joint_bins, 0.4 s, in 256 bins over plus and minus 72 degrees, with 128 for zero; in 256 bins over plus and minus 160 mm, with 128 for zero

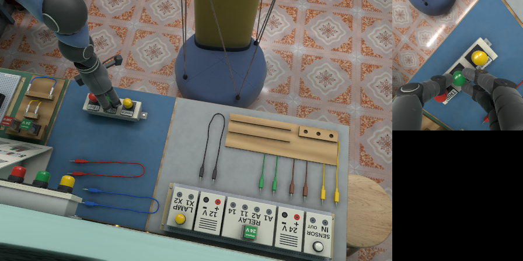R joints 122 57 -122 126 -77 11 121, 608 -351 90, 0 -1 -100, 83 56 0, 15, tips 0 -19 177, 15 18 178, -15 18 178. Torso joints 573. Base. Camera 1008 -26 949, -34 -5 -94, -9 100 -2

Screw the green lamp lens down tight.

127 128 130 128 127 128 196 0 128 126 129 128 130 129 128 130 129 127 128 128 128
